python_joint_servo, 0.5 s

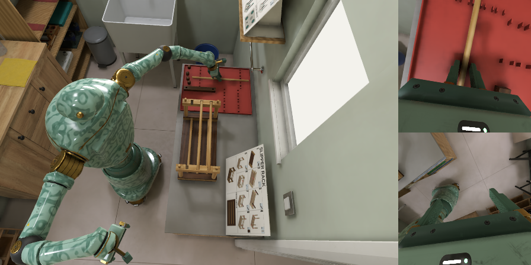R joints 139 76 -108 106 159 -139 84, 404 -423 310, 0 0 -100, 0 -100 0, 110. L joints 64 76 -77 49 118 -48 -4, 481 720 22, 45 14 -88, 30 -96 0, 24. Torso joints 303. Base. Camera 660 -317 1297, -12 41 -90, 94 35 3
right.servo_j([2.428, 1.332, -1.881, 1.850, 2.767, -2.422, 1.462])
right.gripper.move(0.110)
left.servo_j([1.116, 1.318, -1.351, 0.863, 2.068, -0.839, -0.061])
left.gripper.move(0.024)
torso.move(0.303)
base.move(0.000, 0.000, 0.000)

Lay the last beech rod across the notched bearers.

left.servo_j([1.118, 1.317, -1.351, 0.860, 2.068, -0.842, -0.061])
left.gripper.move(0.000)
